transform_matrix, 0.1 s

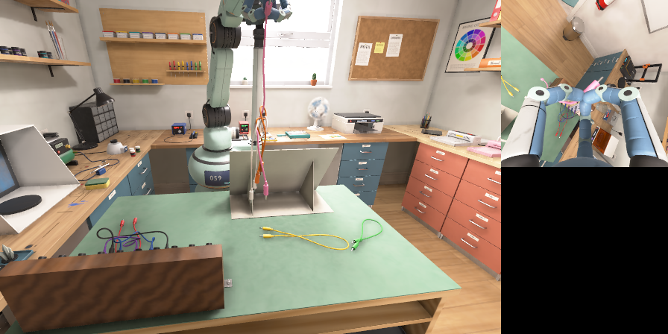R 632 114 1451, 68 -12 -72, 21 -92 35, 1, tips 0 -9 133, 6 3 129, -8 6 133. Base. Camera 1138 15 1339, -92 13 -38, 13 99 1
matrix: 0.703 0.207 0.681 0.632 0.385 -0.915 -0.119 0.114 0.598 0.346 -0.723 1.451; gripper: 0.001; thumb: 0.000 -0.009 0.133; index: 0.006 0.003 0.129; middle: -0.008 0.006 0.133
base: 0.000 0.000 0.000

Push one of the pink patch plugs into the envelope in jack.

matrix: 0.702 0.204 0.682 0.632 0.385 -0.915 -0.123 0.114 0.599 0.349 -0.721 1.396; gripper: 0.000; thumb: 0.000 -0.004 0.129; index: 0.004 0.002 0.129; middle: -0.001 0.000 0.128
